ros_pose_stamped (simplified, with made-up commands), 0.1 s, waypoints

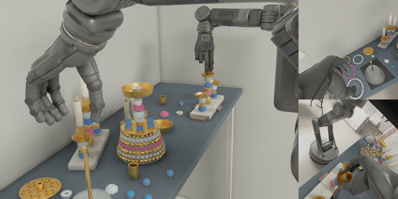R 378 -521 176, 0 0 -100, -26 97 0, 25, tips 15 27 125, 24 66 125, 6 67 126, -10 40 66, -21 39 59. L 327 434 337, 0 -20 -98, -100 0 0, 47, tips 15 -16 124, 21 -78 126, 4 -78 125, -12 -78 122, -27 -80 109. Base. Camera 13 841 518, 40 -86 -32, -91 -41 -5
right_pose: {position: {x: 0.3784, y: -0.5214, z: 0.1763}, orientation: {x: 0.131, y: -0.991, z: 0.002, w: 0.001}}
right_gripper: {position: 0.0248}
right_thumb: {thumb_x: 0.0153, thumb_y: 0.0266, thumb_z: 0.1247}
right_index: {index_x: 0.0240, index_y: 0.0656, index_z: 0.1254}
right_middle: {middle_x: 0.0064, middle_y: 0.0672, middle_z: 0.1260}
right_ring: {ring_x: -0.0098, ring_y: 0.0402, ring_z: 0.0660}
right_little: {little_x: -0.0214, little_y: 0.0387, little_z: 0.0592}
left_pose: {position: {x: 0.3274, y: 0.4339, z: 0.3366}, orientation: {x: 0.703, y: -0.704, z: 0.072, w: 0.069}}
left_gripper: {position: 0.0475}
left_thumb: {thumb_x: 0.0153, thumb_y: -0.0157, thumb_z: 0.1243}
left_index: {index_x: 0.0209, index_y: -0.0782, index_z: 0.1255}
left_middle: {middle_x: 0.0041, middle_y: -0.0781, middle_z: 0.1253}
left_ring: {ring_x: -0.0124, ring_y: -0.0783, ring_z: 0.1217}
left_little: {little_x: -0.0274, little_y: -0.0803, little_z: 0.1093}
base: {forward: 0.0000, left: 0.0000, turn_left: 0.000}

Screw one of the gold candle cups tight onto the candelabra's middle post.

right_pose: {position: {x: 0.3786, y: -0.5218, z: 0.1765}, orientation: {x: -0.115, y: -0.993, z: 0.001, w: 0.002}}
right_gripper: {position: 0.0068}
right_thumb: {thumb_x: 0.0165, thumb_y: 0.0419, thumb_z: 0.1203}
right_index: {index_x: 0.0227, index_y: 0.0590, index_z: 0.1232}
right_middle: {middle_x: 0.0055, middle_y: 0.0586, middle_z: 0.1227}
right_ring: {ring_x: -0.0098, ring_y: 0.0402, ring_z: 0.0630}
right_little: {little_x: -0.0204, little_y: 0.0387, little_z: 0.0562}
left_pose: {position: {x: 0.3272, y: 0.4334, z: 0.3369}, orientation: {x: 0.703, y: -0.704, z: 0.072, w: 0.069}}
left_gripper: {position: 0.0477}
left_thumb: {thumb_x: 0.0154, thumb_y: -0.0155, thumb_z: 0.1243}
left_index: {index_x: 0.0209, index_y: -0.0784, index_z: 0.1256}
left_middle: {middle_x: 0.0041, middle_y: -0.0782, middle_z: 0.1253}
left_ring: {ring_x: -0.0124, ring_y: -0.0781, ring_z: 0.1217}
left_little: {little_x: -0.0274, little_y: -0.0801, little_z: 0.1093}
base: {forward: 0.0001, left: -0.0003, turn_left: 0.000}
